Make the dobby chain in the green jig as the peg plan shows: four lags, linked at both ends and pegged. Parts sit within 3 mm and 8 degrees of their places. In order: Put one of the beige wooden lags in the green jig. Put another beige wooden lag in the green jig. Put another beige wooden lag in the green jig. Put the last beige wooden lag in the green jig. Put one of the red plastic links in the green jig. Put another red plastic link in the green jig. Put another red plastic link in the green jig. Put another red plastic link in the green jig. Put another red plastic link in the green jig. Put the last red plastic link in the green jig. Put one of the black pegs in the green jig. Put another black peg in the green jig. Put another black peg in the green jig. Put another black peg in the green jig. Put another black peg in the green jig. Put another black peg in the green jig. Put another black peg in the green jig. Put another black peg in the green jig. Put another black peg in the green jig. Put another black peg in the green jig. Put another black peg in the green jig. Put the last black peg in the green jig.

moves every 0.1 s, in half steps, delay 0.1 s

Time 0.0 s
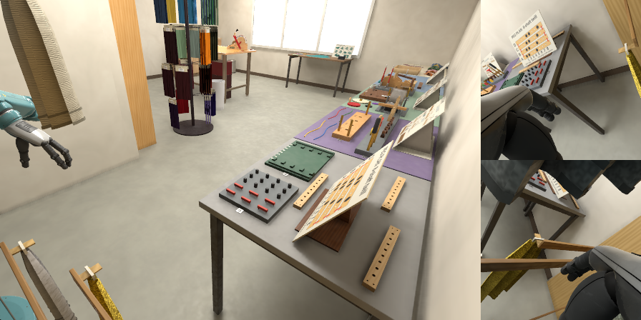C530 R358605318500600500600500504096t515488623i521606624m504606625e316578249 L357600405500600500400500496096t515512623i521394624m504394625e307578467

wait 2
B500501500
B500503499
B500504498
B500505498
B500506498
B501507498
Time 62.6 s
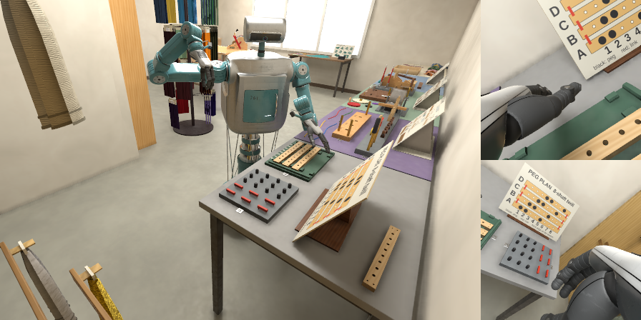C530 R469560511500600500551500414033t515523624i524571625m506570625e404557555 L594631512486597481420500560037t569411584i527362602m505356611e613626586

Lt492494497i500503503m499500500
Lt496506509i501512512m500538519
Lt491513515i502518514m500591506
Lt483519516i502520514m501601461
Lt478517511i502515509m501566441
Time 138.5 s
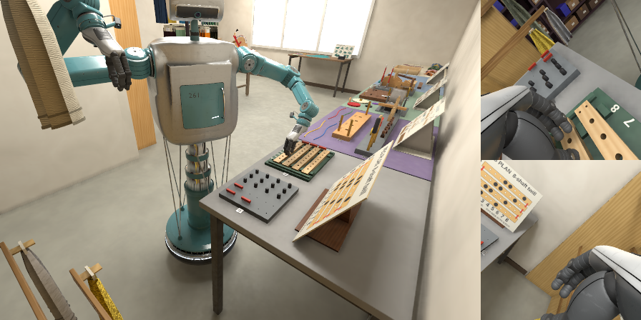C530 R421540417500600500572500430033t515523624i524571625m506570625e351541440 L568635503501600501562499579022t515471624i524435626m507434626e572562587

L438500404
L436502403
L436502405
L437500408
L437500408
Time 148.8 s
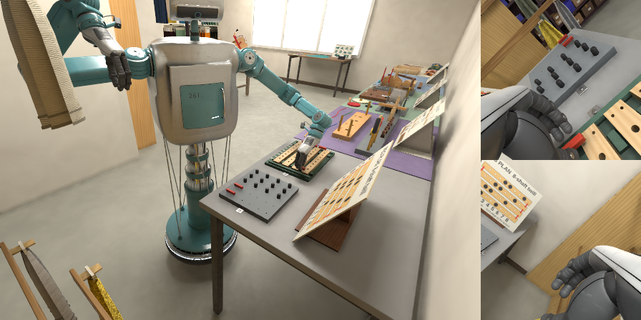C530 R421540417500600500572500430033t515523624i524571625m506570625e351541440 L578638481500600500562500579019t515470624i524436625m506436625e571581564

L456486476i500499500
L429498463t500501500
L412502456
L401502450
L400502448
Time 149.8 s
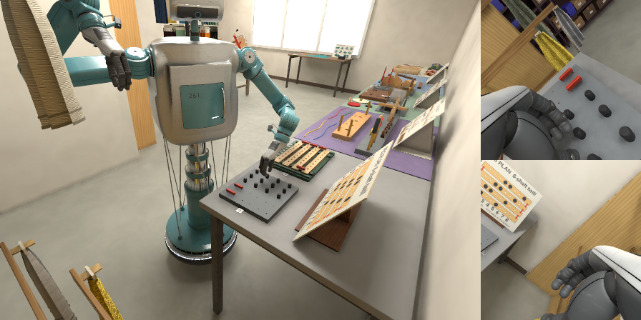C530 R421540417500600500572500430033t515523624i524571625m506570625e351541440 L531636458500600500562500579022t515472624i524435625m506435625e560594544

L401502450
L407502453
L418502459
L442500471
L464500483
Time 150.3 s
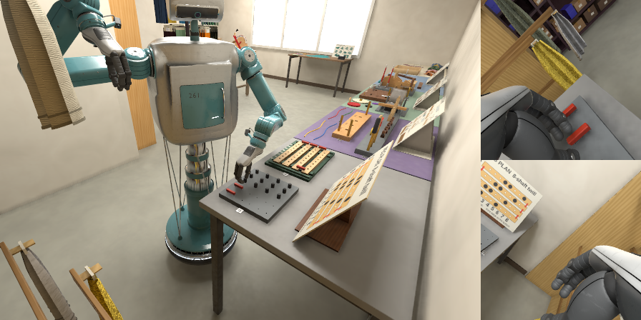C530 R420540417500600500572500430033t515523624i524571625m506570625e351541440 L509636446500600500562500579022t515472624i524435625m506435625e549599530

L485500493
hold
hold
L502514500
L500528500
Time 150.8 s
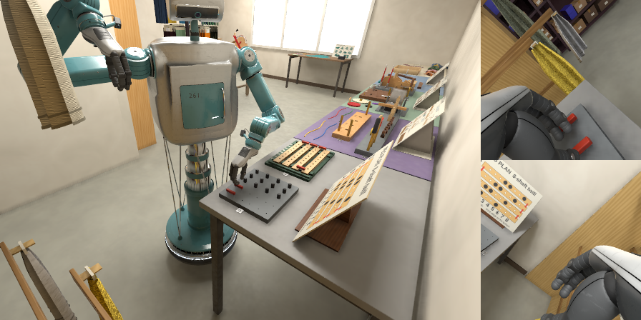C530 R421540417500600500572500430033t515523624i524571625m506570625e351541440 L507637445500600500562500579022t515472624i524435625m506435625e547600529

L500536500
L500532500
L500520500
hold
hold
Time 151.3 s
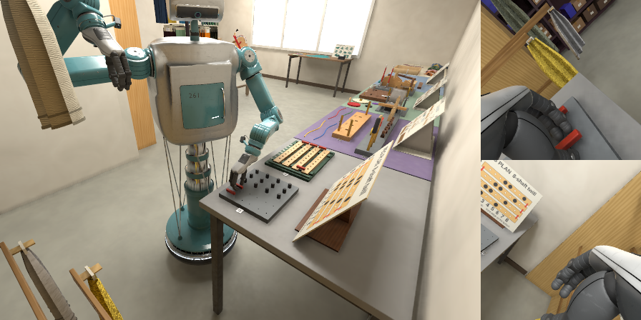C530 R421540417500600500572500430033t515523624i524571625m506570625e351541440 L507643445500600500562500579022t515472624i524435625m506435625e546601530

Lt500497500i500502500m500503500
Lt500495500i500504500m500505500
Li500504500m500505500
Lt500496500i500505500m500505500
Lt500496500i500505500m500505500
Lt500496500i500505500m500505500
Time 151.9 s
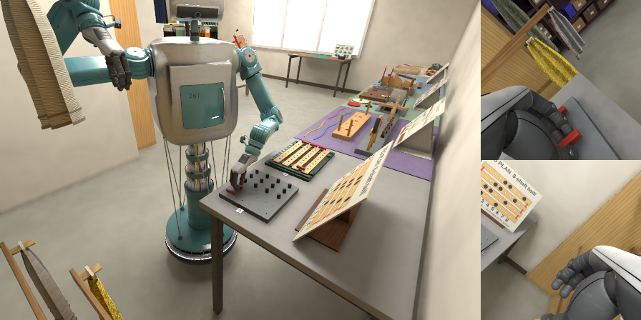C530 R421540417500600500572500430033t515523624i524571625m506570625e351541440 L507643445500600500562500579011t515466624i524440625m506441626e546601530

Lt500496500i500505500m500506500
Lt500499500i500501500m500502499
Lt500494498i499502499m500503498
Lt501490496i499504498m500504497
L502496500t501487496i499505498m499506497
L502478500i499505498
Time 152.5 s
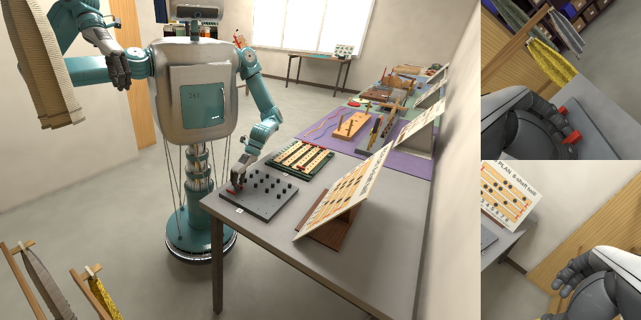C530 R421540417500600500572500430033t515523624i524571625m506570625e351541440 L507643445500600500562500579006t515464624i524443625m507443626e546601530

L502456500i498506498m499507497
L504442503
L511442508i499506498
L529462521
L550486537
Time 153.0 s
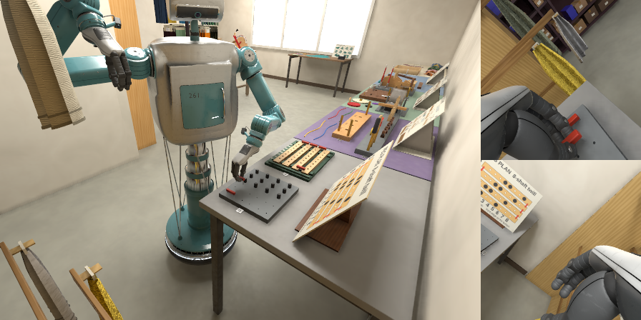C530 R421540417500600500572500430033t515523624i524571625m506570625e351541440 L508632446500600500562500579005t515464624i523443625m506444625e549599529

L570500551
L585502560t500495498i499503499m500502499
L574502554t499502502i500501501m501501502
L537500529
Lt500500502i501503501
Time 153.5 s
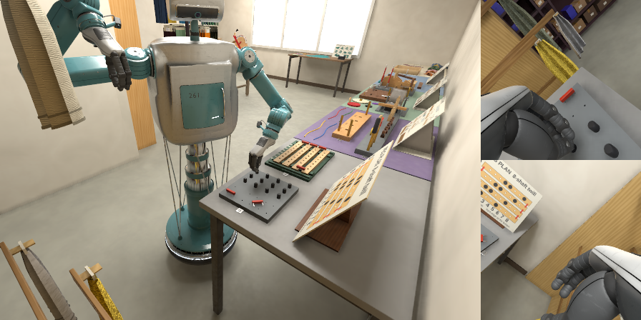C530 R421540417500600500572500430033t515523624i524571625m506570625e351541440 L526630459500600499562501579000t516457623i523447625m506449624e560594544

Lt500498500i500501500m500501500
L500500500500500500500t500497499m500502499
Lt499505501i500491502m499503497
Lt499522503i499473504m498512480
Lt498543501i495457501m498512464
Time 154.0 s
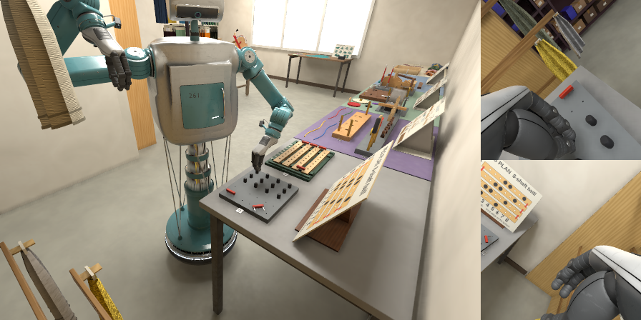C530 R421540417500600500572500430033t515523624i524571625m506570625e351541440 L527630460500600499562501579000t515461625i524443627m506451623e561594545

Lt501538500i495460497m500503457
Lt501533496i493475495m501497473
Lt501519496i495486496
Lm501498496
Lm501498496
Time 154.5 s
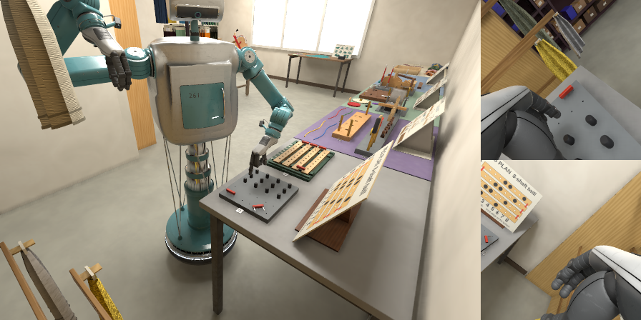C530 R421540417500600500572500430033t515523624i524571625m506570625e351541440 L527630460500600500562501579065t516508624i517397625m505458578e561594545

L500500498t499495501i499504501
L499498492502496502500t500489501i500511501
L501494484502488502500t500488501i500516501
L501490470503480505500t500488500i500513500
L501486458505474507500t500489500i500512500
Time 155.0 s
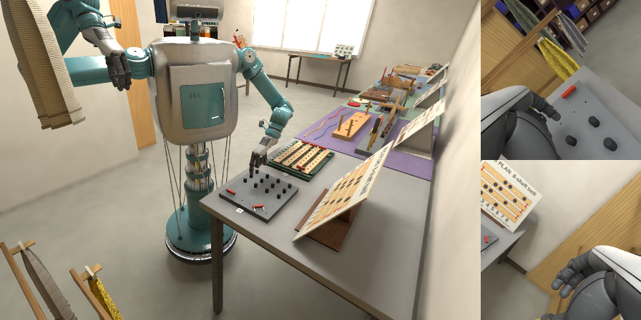C530 R421540417500600500572500430033t515523624i524571625m506570625e351541440 L527630458499600500559501581056t515502625i515406625m506456574e560594544

L503482448507468507500t500489500i500506500
L504482444508464510500t500495500i500505500
L504480442506464509500t500496500
L504480444506464509500i500504500
L504482444506464509500t500501500i500501500
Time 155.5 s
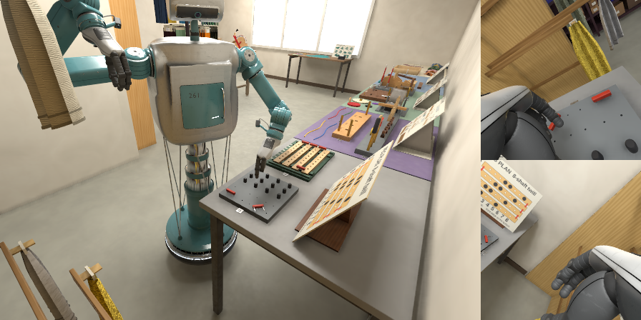C530 R421540417500600500572500430033t515523624i524571625m506570625e351541440 L527625443489599505530498595037t515489625i515418625m506456574e555595530

L504482444506464509500t500501500i500501500
L504480444506464509500t500499500i500499500
L504480446507464507500
L502482445507464507500
L502482445506464509500
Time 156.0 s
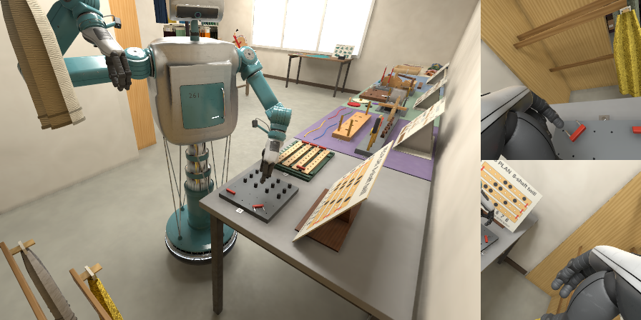C530 R421540417500600500572500430033t515523624i524571625m506570625e351541440 L528620428478597507497492600036t515488625i515419625m506456574e548592516

L504482444506464509500e481476450
L504482444507464507500e491466450
L504482446507464507500e487464449
L504480446506462509500
L502480445506462509500
